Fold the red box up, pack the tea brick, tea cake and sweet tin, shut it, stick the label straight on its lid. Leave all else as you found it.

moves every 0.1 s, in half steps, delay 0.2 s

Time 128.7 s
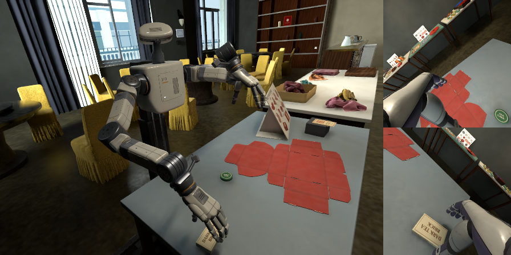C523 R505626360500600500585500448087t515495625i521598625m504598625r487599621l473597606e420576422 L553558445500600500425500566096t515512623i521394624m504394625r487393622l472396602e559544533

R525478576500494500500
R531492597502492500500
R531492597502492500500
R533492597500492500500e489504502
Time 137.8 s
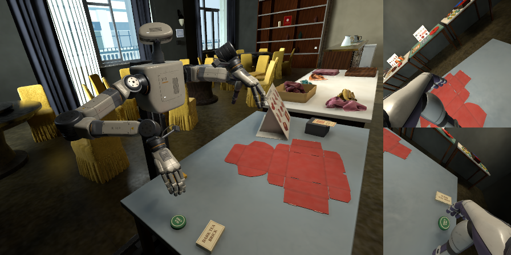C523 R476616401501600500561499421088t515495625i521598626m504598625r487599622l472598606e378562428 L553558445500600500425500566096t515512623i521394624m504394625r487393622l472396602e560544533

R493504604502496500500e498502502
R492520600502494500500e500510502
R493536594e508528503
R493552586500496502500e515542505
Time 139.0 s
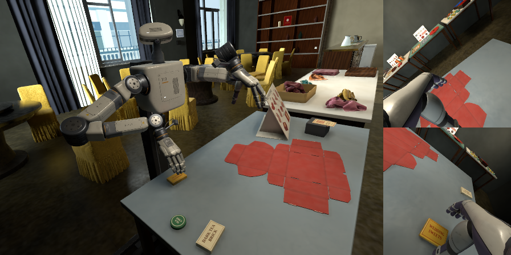C523 R473626441501600500566500425087t515495625i521597626m504598625r487599622l472598606e378570431 L553558444500600500425500566096t515512623i521394624m504394625r487393622l472396602e559544533

R498578498500498500500t500510500i500489500m500488500r500488500l500488502
R498564498t500510500i500489500m500488500r500488500l500489500
R500536500t500510500i500489500m500489500r500489500l500491499
Rt500509500i500495500m500495500r500495500l500498499
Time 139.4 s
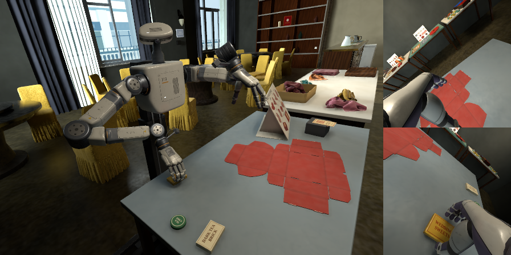C523 R473640441500600500567500426060t515508625i521583626m504583625r487583622l473584610e378575433 L553558444500600500425500566096t515512623i521394624m504394625r487393622l472396602e559544533

Rt500501500i500499500m500500499r500499500l500497500
Rt500507499i500498499m500499499r500499500
Rt501512498i500494499m500497499
Rt501514499i500493499
Rt501515498i500491499m500494499l500497500
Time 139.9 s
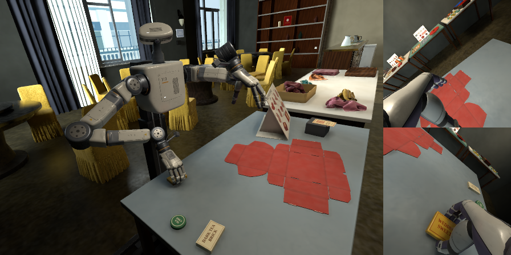C523 R473642441500600500567500426052t515511625i521578626m504578625r487578622l473577609e378577433 L553558445500600500425500566096t515512623i521394624m504394625r487393622l472396602e559544533

Rt500515498r500498499
hold
hold
R500464498
R497428493500496500500
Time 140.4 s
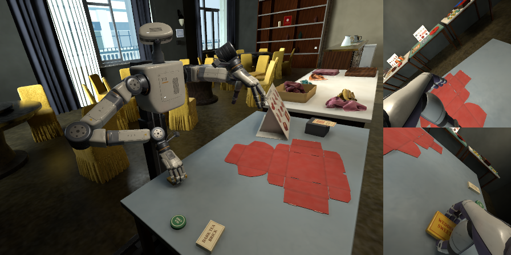C523 R473642441500600500567500426050t516512624i521578625m504578625r487577621l473573609e378577434 L553558445500600500425500566096t515512623i521394624m504394625r487393622l472396602e559544533

R489420474500486500500
R478438453500476500500
R469460435500468500500
R464482429502464500500
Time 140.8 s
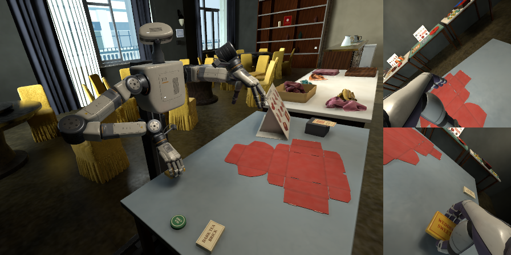C523 R471630437500600500572500430050t516512624i521578625m504577625r487577621l473573609e375569432 L553558445500600500425500566096t515512623i521394624m504394625r487393622l472396602e559544533

R465494425502462500500
R465498423500462500500
R466500427500464498500
R466502431500466498500
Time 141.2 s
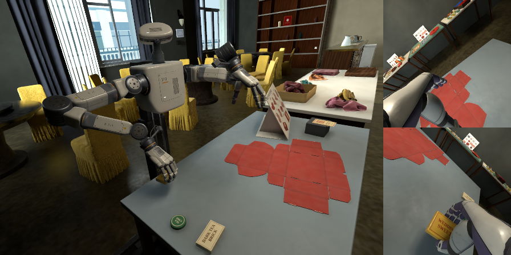C523 R464626422499600501588501452050t516512624i521578625m504577625r487577621l473573609e366548433 L553558445500600500425500566096t515512623i521394624m504394625r487393622l472396602e560544533

R471516438498470498500
R474536442498472500500
R482556462500480500500
R493566484
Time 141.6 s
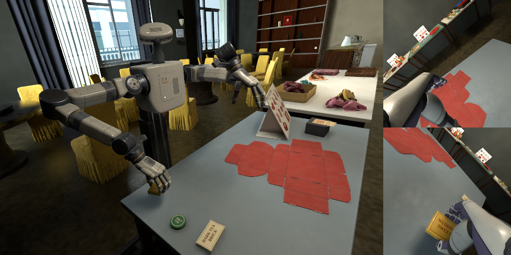C523 R457628408500600500596500474050t516512624i521578625m504577625r487577621l473573609e364541435 L553558445500600500425500566096t515512623i521394624m504394625r487393622l472396602e559544533

R498558498t499515498i499491499
R500538502
R500520502
R500508502
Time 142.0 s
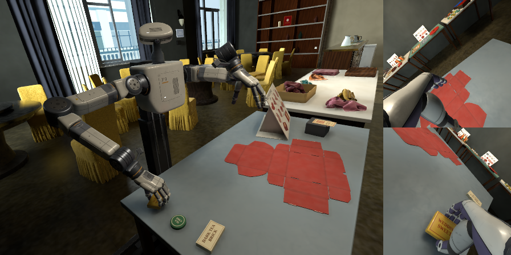C523 R456640405501600501598500480050t515512624i521577625m504577625r487577621l473573609e367549433 L553558444500600500425500566096t515512623i521394624m504394625r487393622l472396602e559544533

hold
hold
Rt500514499i500492499m501495500r501499500
Rt500506500i500497500m500498500r500499500
Rt500499500i500501500m500501500r500501500
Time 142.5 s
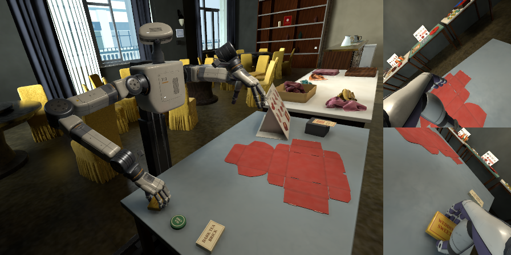C523 R456642405500600500598500480050t515512624i521577625m504577625r487577621l473573609e367551433 L553558444500600500425500566096t515512623i521394624m504394625r487393622l472396602e559544533

Rt500498500i500503500m500503500r500503500l500503500
Rt500496500i500505500m500505500r500505500l500505500
Rt500493500i500509500m500509500r500509500l500516500
Rt500495500l500512500
Rt500498500r500505500
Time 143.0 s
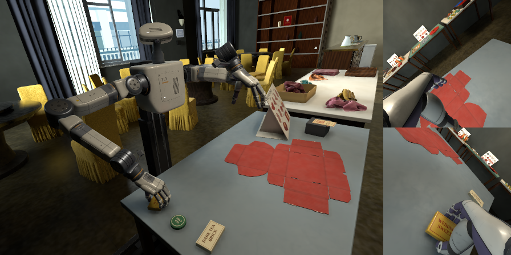C523 R456642405500600500598500480056t515509624i521580625m504580625r487580621l473576609e367551433 L553558445500600500425500566096t515512623i521394624m504394625r487393622l472396602e559544533

Rt500501500i500501500l500502499
hold
hold
Rl500499501
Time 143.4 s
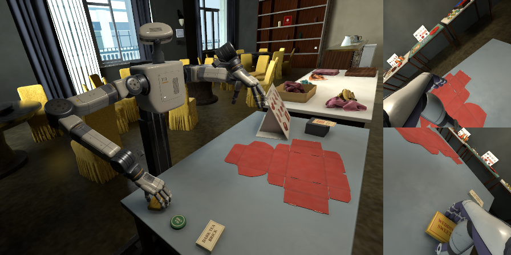C523 R456642405500600500598500480068t515505624i521588626m504588625r487588621l473588609e367551433 L553558445500600500425500566096t515512623i521394624m504394625r487393622l472396602e559544533

hold
R500478500l500501500
R500448500
R500428500
R500426500
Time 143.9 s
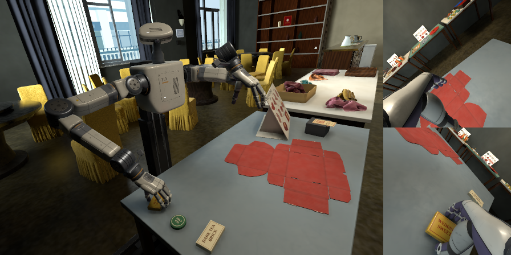C523 R456641405500600500598500480067t515506624i521588626m504588625r487588621l472589609e367550433 L553558444500600500425500566096t515512623i521394624m504394625r487393622l472396602e559544533

R500424500
R500428500
R500448500
R500478500
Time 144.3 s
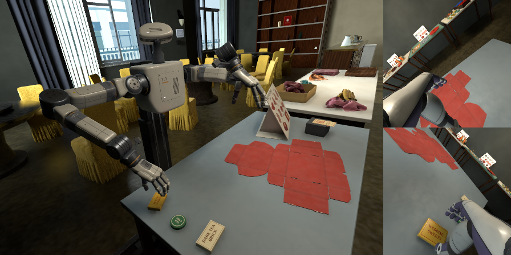C523 R456625405500600500598500480067t515506624i521588626m504588625r487588621l472590609e364540435 L553558445500600500425500566096t515512623i521394624m504394625r487393622l472396602e559544533

hold
hold
hold
hold
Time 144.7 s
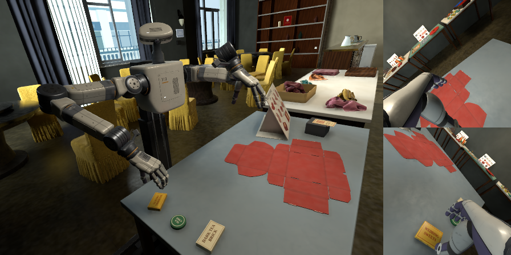C523 R456618405500600500598500480067t515506624i521588626m504588625r487588621l472590609e363536436 L553558445500600500425500566096t515512623i521394624m504394625r487393622l472396602e559544533

B500500497
B500499488
B500498477
B500497467
B500496457
